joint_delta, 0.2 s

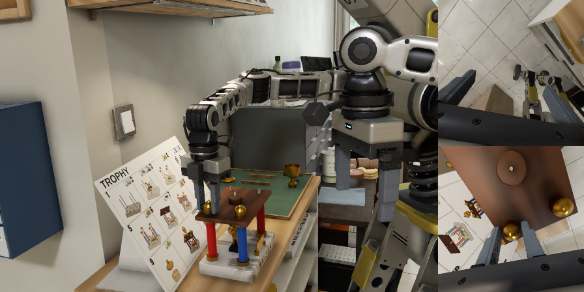R joints 94 6 -101 62 99 -83 -167, 527 -11 168, 0 0 -100, -67 74 0, 33. L joints 138 77 -118 117 -72 102 -140, 342 344 305, 0 0 -100, 0 -100 0, 110. Torso joints 437. Base. Camera 629 843 535, -15 -96 -25, -98 17 -6

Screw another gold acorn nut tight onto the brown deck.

R500500500499500499499500 B500500500
